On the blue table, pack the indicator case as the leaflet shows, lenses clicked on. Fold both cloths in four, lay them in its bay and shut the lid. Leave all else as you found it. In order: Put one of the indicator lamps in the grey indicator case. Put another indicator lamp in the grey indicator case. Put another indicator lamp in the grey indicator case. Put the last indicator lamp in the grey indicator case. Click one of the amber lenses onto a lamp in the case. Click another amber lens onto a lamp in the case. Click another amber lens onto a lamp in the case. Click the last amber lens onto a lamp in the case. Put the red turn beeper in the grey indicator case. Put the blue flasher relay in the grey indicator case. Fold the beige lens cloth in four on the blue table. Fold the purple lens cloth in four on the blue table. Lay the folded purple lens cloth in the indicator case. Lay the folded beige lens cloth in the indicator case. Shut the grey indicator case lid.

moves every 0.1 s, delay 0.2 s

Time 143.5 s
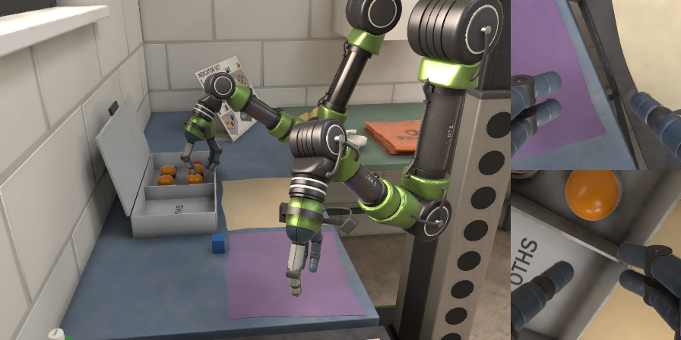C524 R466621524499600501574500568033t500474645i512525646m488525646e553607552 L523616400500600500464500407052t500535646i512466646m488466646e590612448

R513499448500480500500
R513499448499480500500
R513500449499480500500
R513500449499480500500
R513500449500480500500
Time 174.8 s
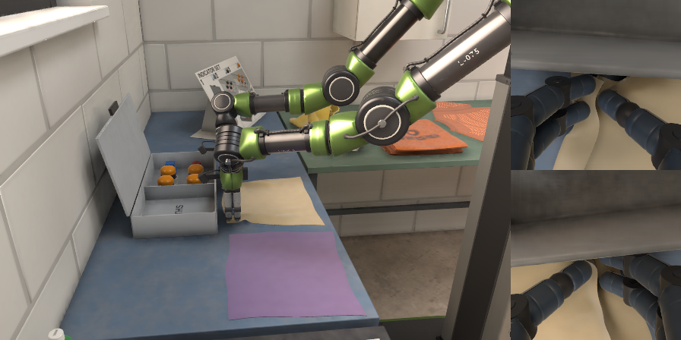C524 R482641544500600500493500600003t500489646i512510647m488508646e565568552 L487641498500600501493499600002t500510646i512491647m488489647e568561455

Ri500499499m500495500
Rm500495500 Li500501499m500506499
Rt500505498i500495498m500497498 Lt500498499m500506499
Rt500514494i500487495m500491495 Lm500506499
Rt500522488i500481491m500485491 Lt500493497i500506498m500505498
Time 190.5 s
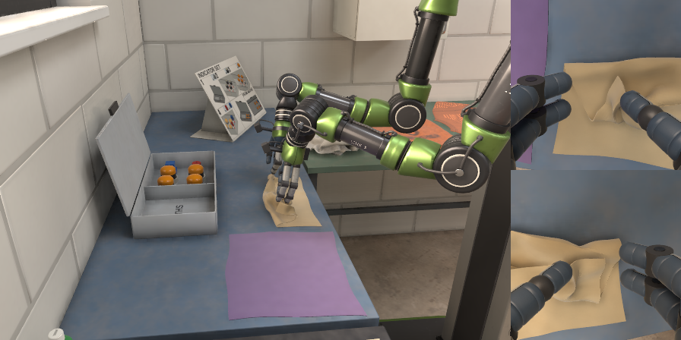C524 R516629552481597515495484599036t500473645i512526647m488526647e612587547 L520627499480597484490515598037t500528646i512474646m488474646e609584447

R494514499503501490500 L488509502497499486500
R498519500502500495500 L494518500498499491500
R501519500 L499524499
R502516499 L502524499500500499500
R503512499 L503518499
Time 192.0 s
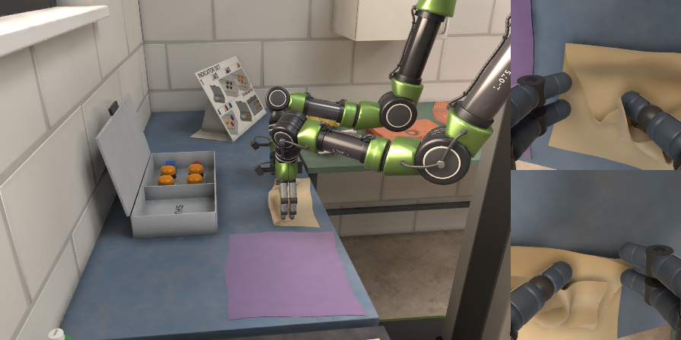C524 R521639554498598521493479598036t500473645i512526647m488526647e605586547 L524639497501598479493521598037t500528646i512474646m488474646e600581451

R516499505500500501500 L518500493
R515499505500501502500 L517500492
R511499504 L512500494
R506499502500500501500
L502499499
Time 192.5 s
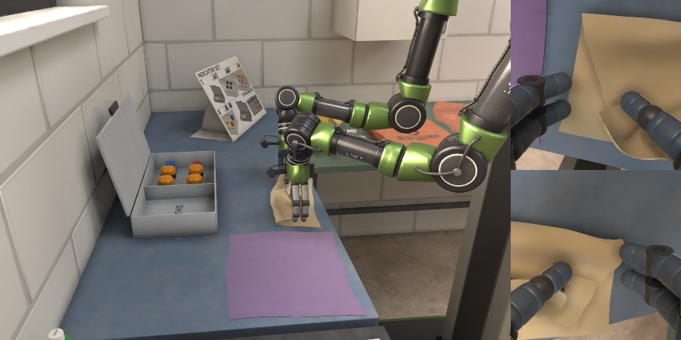C524 R528639557497598521494479598036t500473645i512526647m488526647e613587546 L532639494501598479493521598037t500528646i512474646m488474646e608584447

hold
hold
hold
R500494499 L502499500501500500500
R500490499 L503499501502500500500
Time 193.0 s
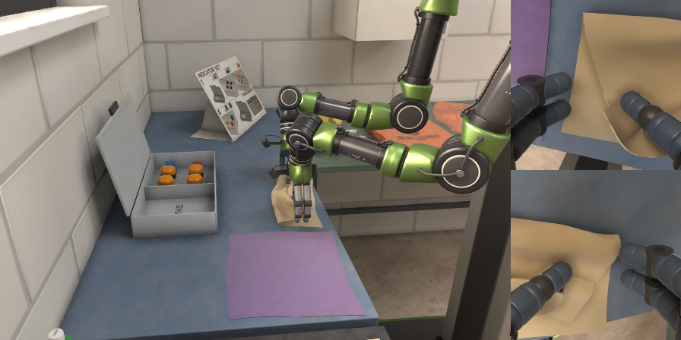C524 R528640557496598521493479598036t500473645i512526647m488526647e614587546 L532639494501598479493521598037t500528646i512474646m488474646e609584447

R500484498499500500500 L504499503503500500500
R503482496498500501500 L505499504504501500500
R508486492493500501500 L506498504504501500500
R515493488489500502500 L506498504505500500500
R517499486487500502500 L506498504505500500500
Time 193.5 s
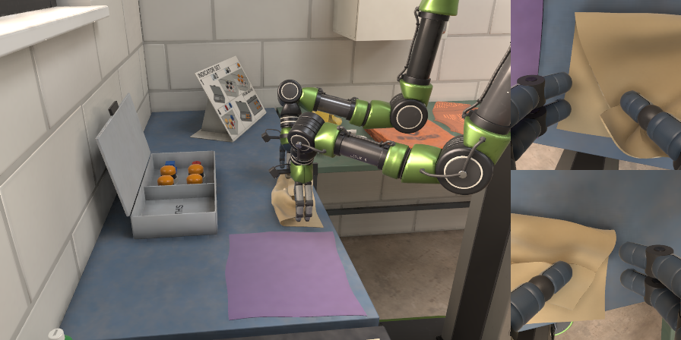C524 R528634556496598519494481598036t500473645i512526647m488526647e613587546 L533639495501599483493517598037t500528646i512474646m488474646e610584446

R517501487488499502500 L505498503504500500500
R513501490491499502500 L504499502503500500500
R510501492493500501500 L502499501502500500500
hold
L501499500
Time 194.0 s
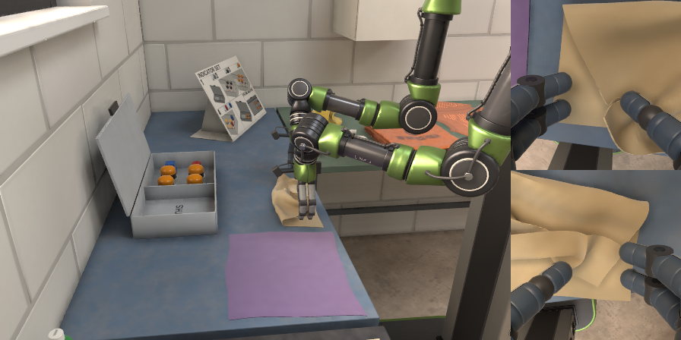C524 R535634550493600501493498600036t500473645i512526647m488526647e621587545 L535639497501599489493511599037t500528646i512474646m488474646e612585445

hold
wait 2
R499501499 L502499501501500500500
R498502499500499499500 L503499502502500500500
R495505499500499498500 L504498503503500501500
R494507499500499497500 L505497503504500501500
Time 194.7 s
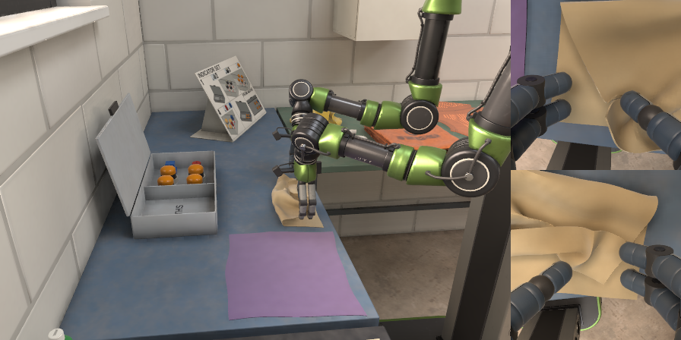C524 R535634550493600500493500600036t500473645i512526647m488526647e621587545 L535638497501599490493510599037t500528646i512474646m488474646e612585445

R495508500 L505496504505500501500
R498510500 L506496504505500500500
R500509500 L506497504504500500500
R501508499 L505497503503500501500
R501506499 L504498503503500501500
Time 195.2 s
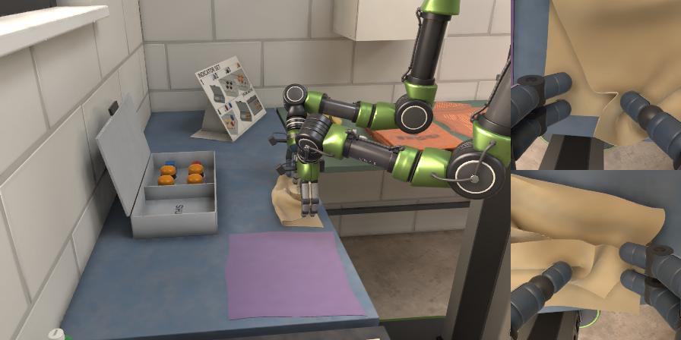C524 R533638550496600500492500600036t500473645i512526647m488526647e617587546 L537637499500600496493504600037t500528646i512474646m488474646e614585443

R501505499
L502499501
L501499500501500500500
hold
hold
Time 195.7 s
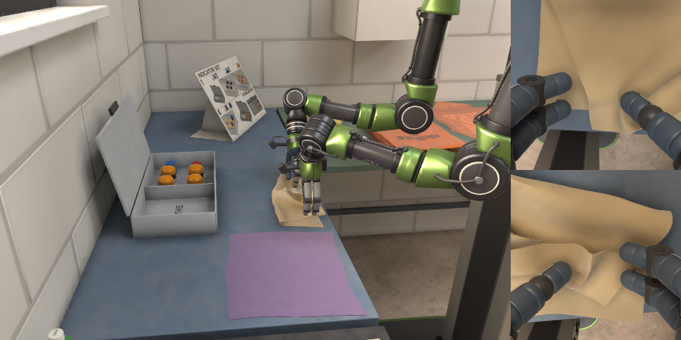C524 R533641550496600500492500600036t500473645i512526647m488526647e617587546 L538637500500600499493500600037t500528646i512474646m488474646e616586443

hold
hold
Rt500499501
R500500500
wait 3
Rt500506500i500495500m500495500 Lt500494499i500504500m500504500
hold
Rt500506500i500495500m500495500 Lt500494499i500504500m500504500
R501500500t500506500i500495500m500495500 Lt500495500i500504500m500504500
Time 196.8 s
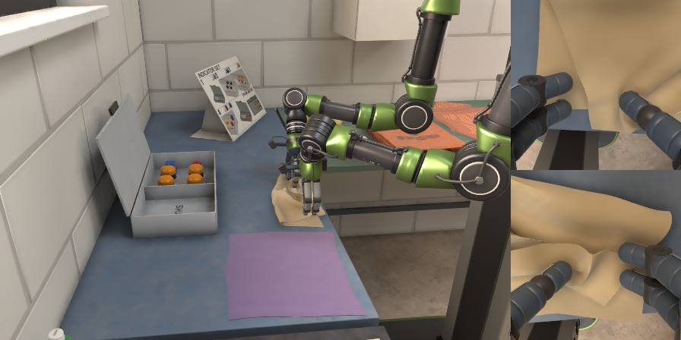C524 R533641550496600500492500600032t500475646i512524647m488524647e617587546 L538637500500600500493500600033t500525646i512475646m488475646e616586442

Rt500506500i500495500m500495500 Lt500496500i500504500m500504500
Rt500507499i500495500m500495500 Lt500496500i500504500m500504500
Rt500507499i500495500m500495500 Lt500496500i500504500m500504500
Rt500506500i500495500m500495500 Lt500496500i500504500m500504500
Rt500505500i500495500m500495500 Lt500496500i500504500m500504500
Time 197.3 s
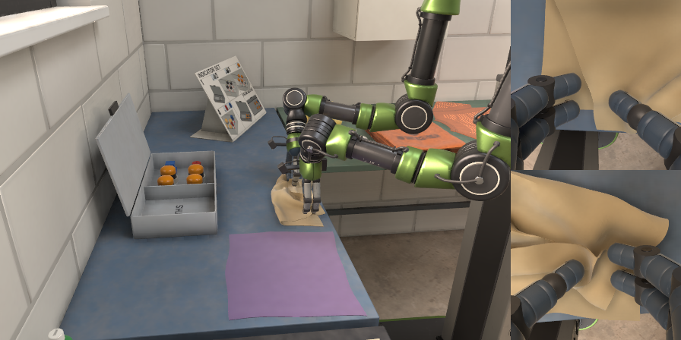C524 R533641550496600500492500600015t500485646i512516647m488517647e617587546 L538637501500600500493500600019t500517645i512482646m488482646e616586442

Rt500505500i500494500m500494500 Lt500496500i500504500m500504500
Rt500506500i500494500m500494500 Lt500496500i500504500m500504500
Rt500506500i500494500m500494500 Lt500496500i500504500m500504500
Rt500506500i500494500m500494500 Lt500496500i500504500m500504500
Rt500507499i500494499m500494499 Lt500496500i500504500m500504500
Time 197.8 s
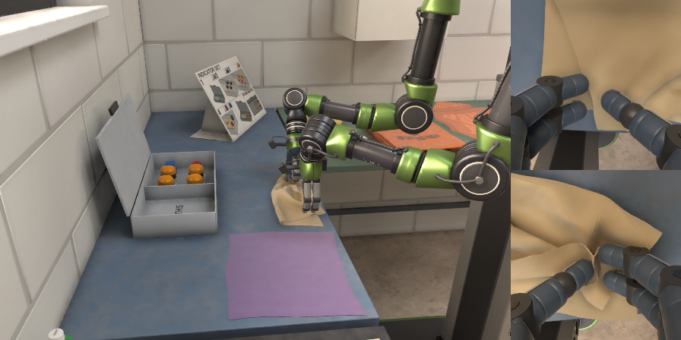C524 R533641550496600500492500600001t500491646i512509647m488511647e617587546 L538637501500600500493500600007t500512645i512487646m488487646e616586442

Ri500493499m500493499 Lt500496500i500504500m500504500
Rt500503499i500493499m500495499 Lt500496500i500504500m500504500
Rt500513494i500490496m500490496 Li500504500m500504500
Rt500523487i500482491m500482491 Lt500500501i500502500m500502500
Rt500530481i500477487m500476488 Lt500494497i500504498m500505498
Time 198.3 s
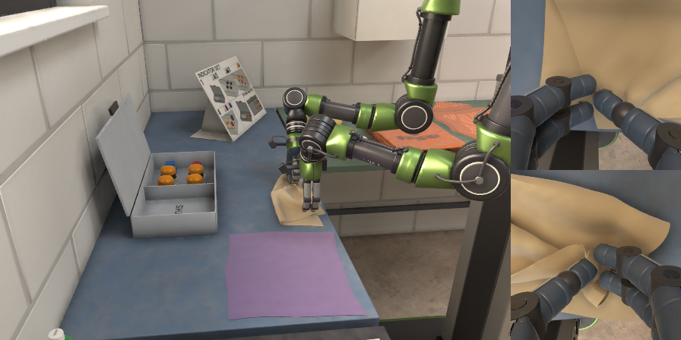C524 R533640550496600500492500600000t500492647i512506648m488509648e617587546 L538637500500600500493500600000t500506645i512492646m488492646e616586442

Ri500477487m500477488 Lt500485492i500511495m500511495
Lt500477486i500517491m500517491
Lt500480488i500516492
Lt500488493i500510495m500510495
Lt500495497i500504498m500504498
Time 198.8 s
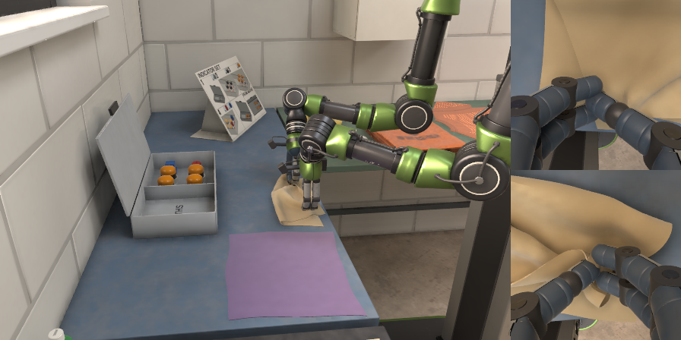C524 R533641550496600500492500600000t500494646i512505647m488507647e617587546 L538637500500600500493500600000t500500643i512496645m488497645e616586442

Lt500502501i500499501m500499501
Lt500503501i500498501m500498501
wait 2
L502499502t500503500i500498500m500498500
L504499505t500511502i500490501m500490501
L506498509t500521502i500482501m500482501
L507498512t500521501i500481501m500481501
L508498514
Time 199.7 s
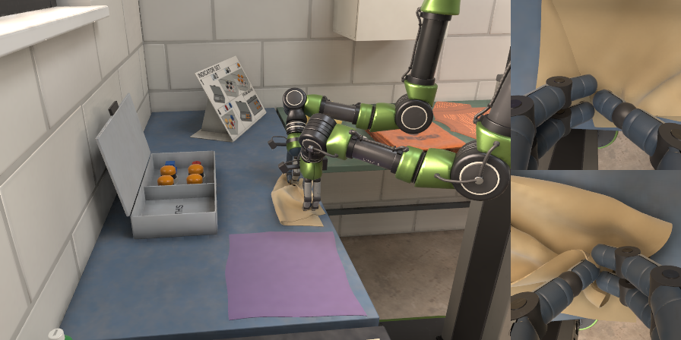C524 R533641550496600500492500600000t500494646i512505647m488507647e617587546 L539637502500600500493500600009t500513645i512487647m488487647e616586443

L509498514i500493500m500493500
L508498512t500502500
L507498511
L505498508500499500500
L504499506
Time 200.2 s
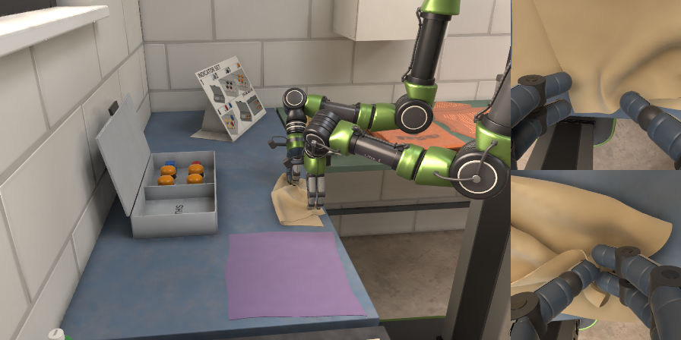C524 R533641550496600500492500600000t500494646i512505647m488507647e617587546 L542636507500600500493500600036t500527645i512474647m488474647e616586444

L503500503
L502501501i500501500
L501503500
L501505499
L501507499
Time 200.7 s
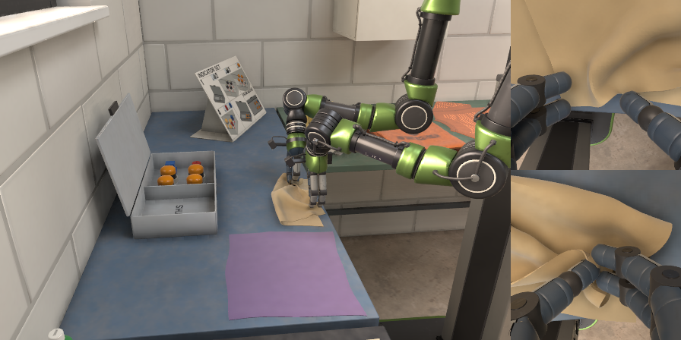C524 R533641550496600500492500600000t500494646i512505647m488507647e617587546 L543636510500600500492500600036t500527645i512474647m488473647e616586444

L501508499
L501507500
L501506500
L501505500
L501504499
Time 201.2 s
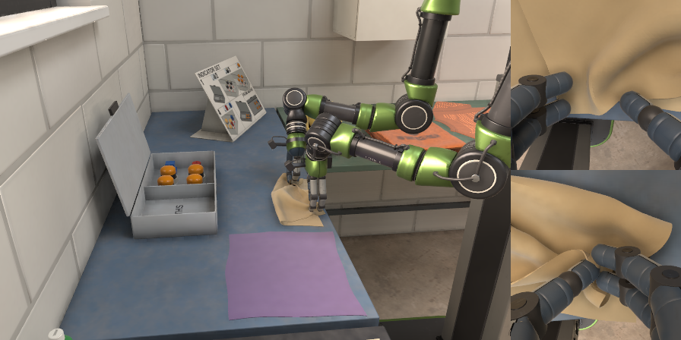C524 R533641550496600500492500600000t500494646i512505647m488507647e617587546 L543640510500600500492500600036t500527645i512474647m488473647e616586444

hold
hold
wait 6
Lt500495500i500506500m500506500
hold
Li500506500m500506500
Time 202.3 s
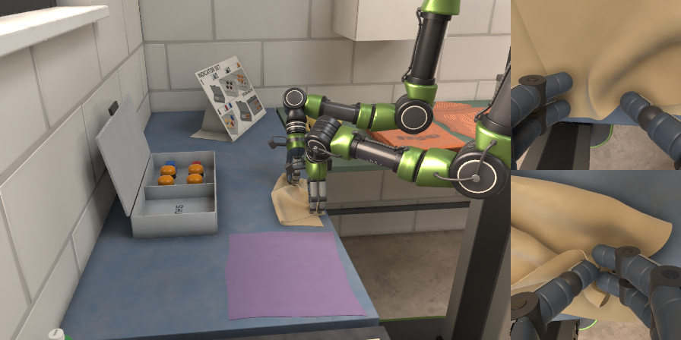C524 R533641550496600500492500600000t500494646i512505647m488507647e617587546 L543641509500600500492500600035t500526645i512475647m488474647e616586444

Lt500495500i500506500m500506500
Li500506500m500506500
Lt500495500i500506500m500506500
Lt500495500i500506499m500506499
Lt500495500i500506499m500506499
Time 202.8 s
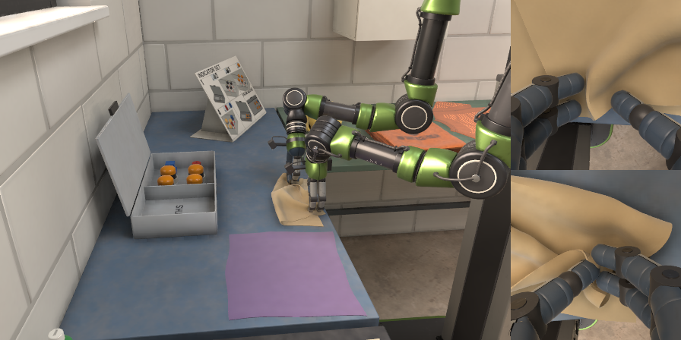C524 R533641550496600500492500600000t500494646i512505647m488507647e617587546 L543641509500600500492500600018t500519645i512485647m488484647e616586444

Lt500495500i500506500m500506500
Lt500495500
Lt500495500i500504500m500505500
Lt500495500i500505500m500505500
Lt500495500i500505500m500505500
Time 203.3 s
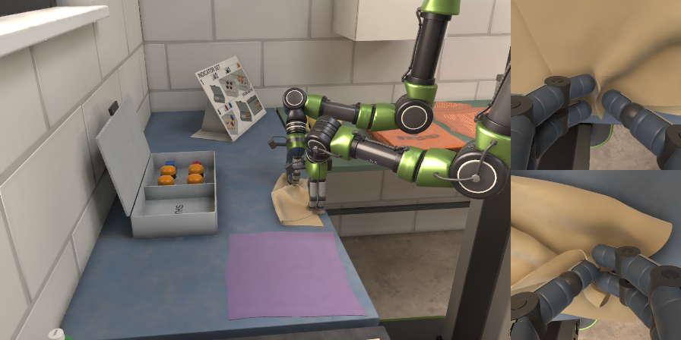C524 R533641550496600500492500600000t500494646i512505647m488507647e617587546 L543641509500600500492500600005t500512645i512491647m488490647e616586444

Lt500495500i500505500m500505500
Lt500495500i500506500m500506500
Lt500494499
Lt500491496i500508497m500508497
Lt500480490i500516492m500516492
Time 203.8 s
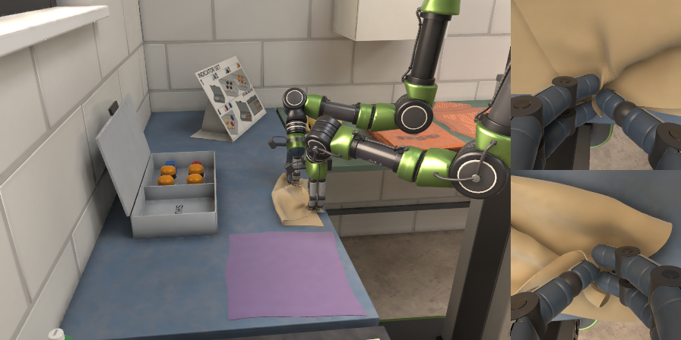C524 R533641550496600500492500600000t500494646i512505647m488507647e617587546 L543641509500600500492500600000t500509647i512495648m488495648e616586444

Lt500472483i500523487m500523487
Lt500471482i500524486m500524486
Li500523487m500523487
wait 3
R500496500500500499500 L499495498
R499490500 L497489497
R497483499500501498500m500479489 L494481495500501500500t500473483
R497477499500501497500 L491475493
R495474499 L489472492
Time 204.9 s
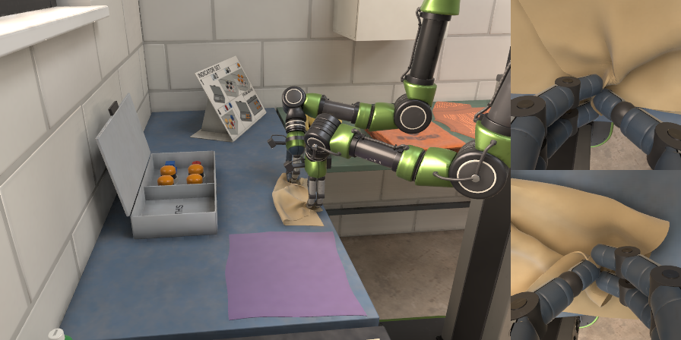C524 R532639550497600500492500600000t500495646i512505647m488507647e616587546 L542639509500600500493500600000t500507646i512497648m488497647e616586444

R494474500500500498500 L487473491
R491474500 L484475490
R490475500 L481476490
R489478499 L480477489
R492485499 L481479490
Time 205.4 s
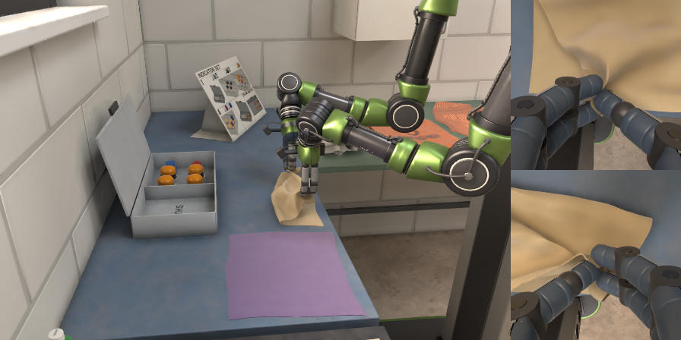C524 R529628550500600500493500600000t500495646i512505647m488507647e612587547 L536627505500600500493500600000t500507646i512497647m488497647e612585445

L487485492
R499497500
hold
R501500500501501500500
hold
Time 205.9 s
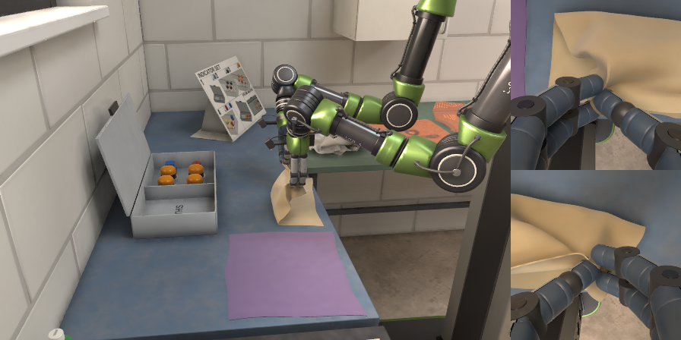C524 R526623550500600499493501600000t500495646i512505647m488507647e607586548 L530620503500600500493500600000t500507646i512497647m488497647e606583447

hold
R501500501
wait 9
Re500496500 L501501498e500496500
Re501493500 Le501493499
R501501501e502489500 Le502489499
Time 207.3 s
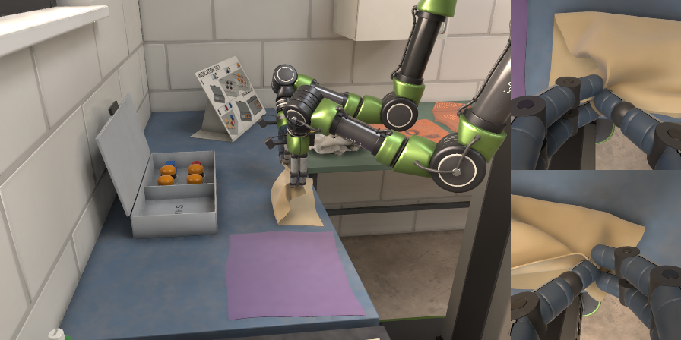C524 R526623550500600500494500600000t500495646i512505647m488507647e607586548 L530620503500600500494500600000t500507646i512497647m488497647e606583447

Re502487500 L502501498e502487499
Re503484500 Le502484499
Re503481499 Le502482499
Re503479499 Le502479499
Re502477500 Le502478499
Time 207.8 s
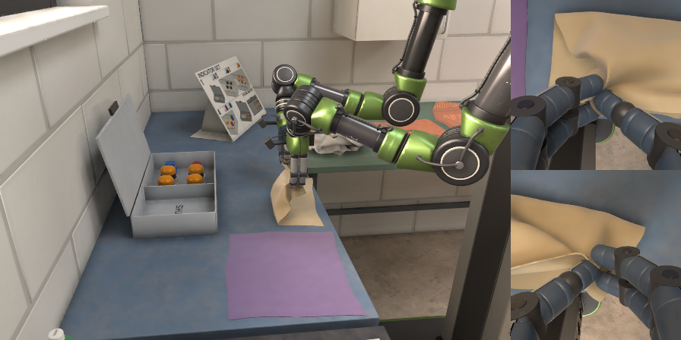C524 R526623550500600500494500600000t500495646i512505647m488507647e608580548 L530620503500600500493500600000t500507646i512497647m488497647e607577446

Re502476500 Le502476499
Re502475500 Le501475499
Re501474500 L502502498e501475499
Re500474500 Le500474500
Re500474500 Le500474500
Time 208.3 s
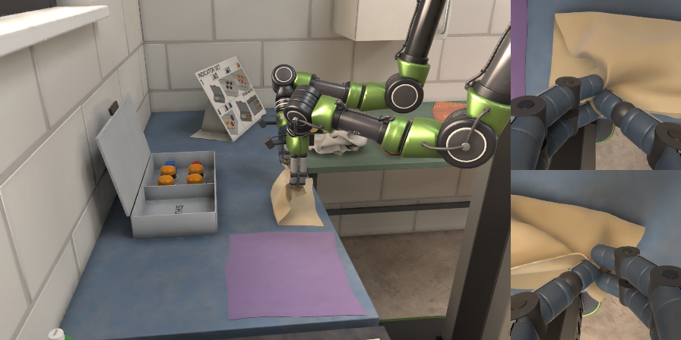C524 R526623550500600500494500600000t500495646i512505647m488507647e609569548 L530620503500600500493500600000t500507646i512497647m488497647e608567446

Re499474500 Le499474500
Re498474501 Le498474501
Re498475501 L501500498e497474501
Re497476501 Le497476501
R501500501e497479501 Le497479501
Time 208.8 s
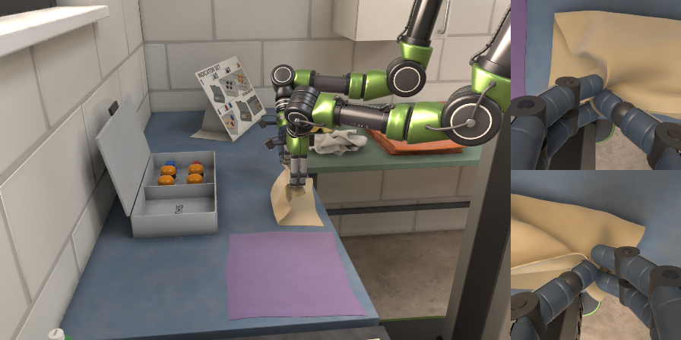C524 R526623550501600500494500600000t500495646i512505647m488507647e609560548 L530621503500600500493500600000t500507646i512497647m488497647e608557446

Re497482501 Le497482501
Re497485501 Le497485501
R501499501 L502500498
Re498492501 Le498492501
hold
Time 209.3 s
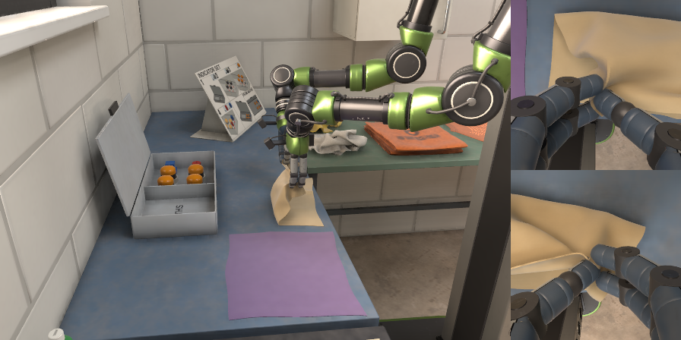C524 R526623550500600500494500600000t500495646i512505647m488507647e607550548 L530620503500600500493500600000t500507646i512497647m488497647e607547447

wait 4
L502500498
L501500498
R498498500500500502500 L496499499
R493496500500501503500 L490498499500501500500
R487494500501502505500 L482496500499502500500
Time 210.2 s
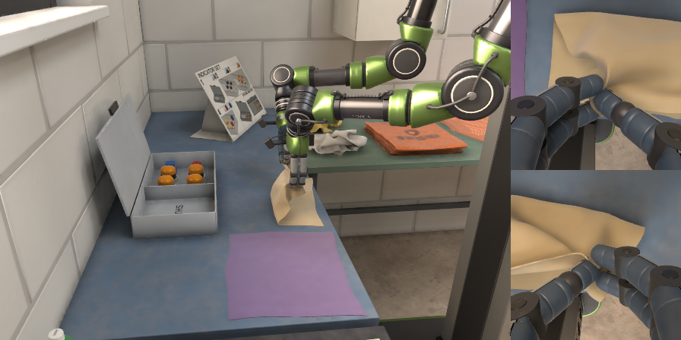C524 R526623550500600500494500600000t500495646i512505647m488507647e607549548 L530620503500600500493500600000t500507646i512497647m488497647e606546447

R482492499501502506500 L475495501499502500500
R480493499501502507500 L472497501499502500500
R479495499500503507500 L471499501500503500500
R478498499500503507500 L471501500500503500500
R478500499500503506500 L471503499500503500500
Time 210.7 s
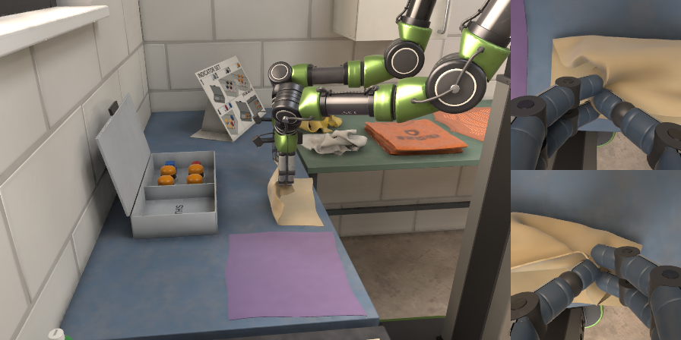C524 R519621549492600500496499600000t500495646i512505647m488507647e605548548 L520619503500600499496501600000t500507646i512497647m488497647e595542451

R481502499500503506500 L474504499500503501500
R484502499500503505500 L479504499500503501500
R488501500500502504500 L485503499
R491500500 L490501499500501500500
L495500499
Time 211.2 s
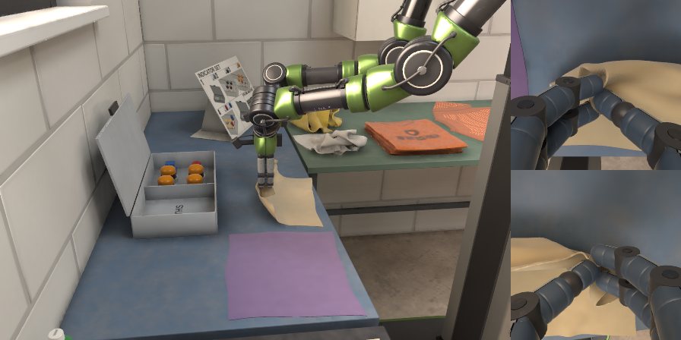C524 R509621549484599501501500600000t500495646i512505647m488507647e601548549 L508621503500600499501501600000t500507646i512497647m488497647e582534455

R499500499500501501500
R501499499
hold
hold
hold
